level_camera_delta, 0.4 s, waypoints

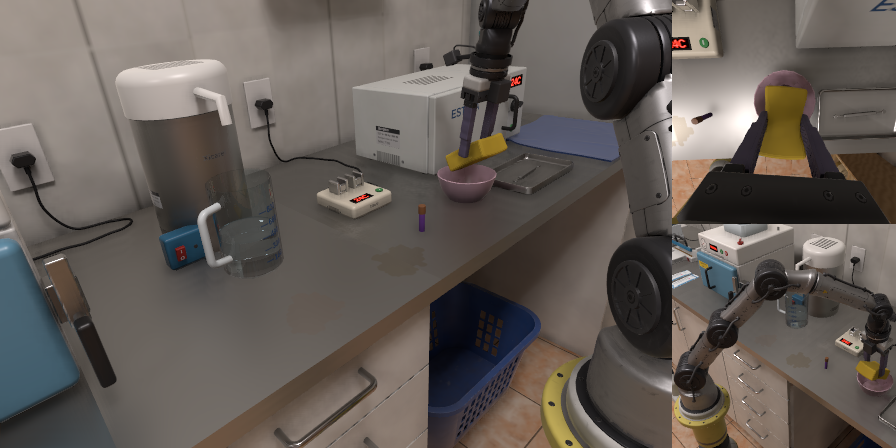R 246 266 816, -8 99 12, 83 0 55, 45. Camera 374, -4 45 89, 100 8 0

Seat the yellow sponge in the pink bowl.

R495549508500500500498
